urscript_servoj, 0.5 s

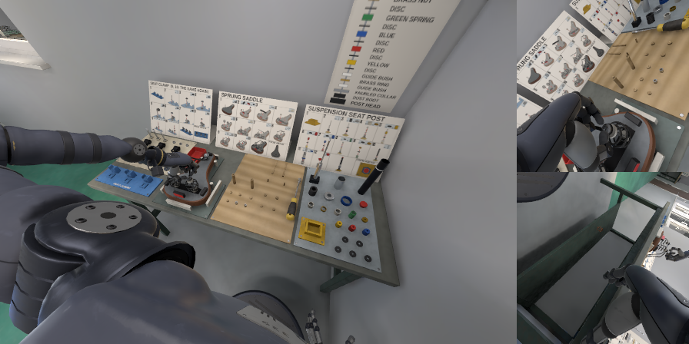R joints -50 12 -5 99 125 -31 134, 229 -163 702, 95 -2 -30, -5 98 -22, 96, tips 15 -12 123, 21 106 124, 4 106 125, -13 107 122, -28 104 102. L joints 46 110 -84 113 114 -17 -32, 343 505 922, -1 0 -100, -97 26 1, 3, tips 17 -33 106, 18 -61 108, 7 -43 74, -10 -40 66, -22 -39 60. Torso joints 740. Head 32 49. Camera 117 41 1449, 56 35 -75, 52 -85 0
servoj([-0.8708, 0.2078, -0.0887, 1.7348, 2.1880, -0.5444, 2.3472]) # right
rq_move(0) # right
set_thumb([0.015, -0.012, 0.123]) # right
set_index([0.021, 0.106, 0.124]) # right
set_middle([0.004, 0.106, 0.125]) # right
set_ring([-0.013, 0.107, 0.122]) # right
set_little([-0.028, 0.104, 0.102]) # right
servoj([0.8051, 1.9260, -1.4606, 1.9721, 1.9840, -0.3032, -0.5539]) # left
rq_move(246) # left
set_thumb([0.017, -0.033, 0.106]) # left
set_index([0.018, -0.061, 0.108]) # left
set_middle([0.007, -0.043, 0.074]) # left
set_ring([-0.010, -0.040, 0.066]) # left
set_little([-0.022, -0.039, 0.060]) # left
set_torso([0.740])
set_head([0.5509, 0.8494])

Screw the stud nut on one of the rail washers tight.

servoj([-0.8737, 0.2090, -0.0887, 1.7392, 2.1877, -0.5432, 2.3485]) # right
servoj([0.6430, 1.9568, -1.3669, 2.0692, 1.1205, -0.2079, 0.5233]) # left
rq_move(255) # left
set_thumb([0.017, -0.034, 0.105]) # left
set_index([0.018, -0.056, 0.107]) # left
set_middle([0.007, -0.044, 0.075]) # left
set_little([-0.021, -0.039, 0.060]) # left
set_torso([0.739])
